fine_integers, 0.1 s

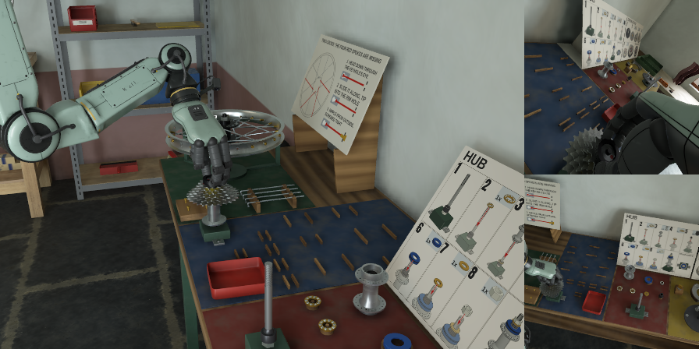R 464 90 146, 1 0 -100, 37 -93 0, 33, tips 21 30 149, 32 82 150, 8 82 150, -14 51 67. Base. Camera 402 -979 586, 15 91 -38, 99 -16 -1
46406,8952,14615,30838,5915,170,3282,2069,2993,14871,3160,8173,14991,829,8197,14956,-1367,5133,6706,0,0,0

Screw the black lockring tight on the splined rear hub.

46263,8783,14606,30802,6256,40,1837,2069,3743,14771,3110,7822,14941,829,7897,14907,-1365,5137,6698,-7,-2,1
